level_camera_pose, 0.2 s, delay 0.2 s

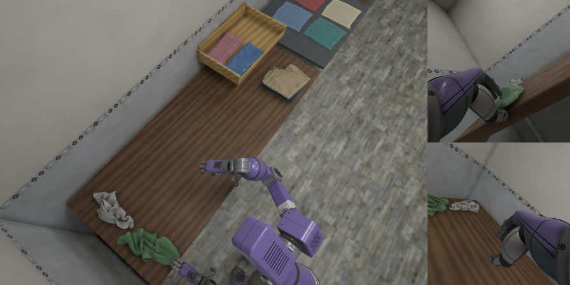R -4 1271 397, -26 96 6, -95 -26 19, 40, tips 15 19 124, 21 74 125, 4 74 125, -13 75 121. L -169 1559 -19, -67 62 42, 52 79 -33, 35, tips 15 -22 125, 21 -72 126, 4 -72 126, -12 -73 122. Base. Camera 1583, 2 91 41, 100 -2 0
R499818349474596506405474519040t500500500i500500500m500500500r500500500 L458890245433562542552579467035t500500500i500500500m500500500r500500500 B500500500

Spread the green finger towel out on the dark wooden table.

R499818349474597506405474519040 L456888246433562542552579467036i500499500
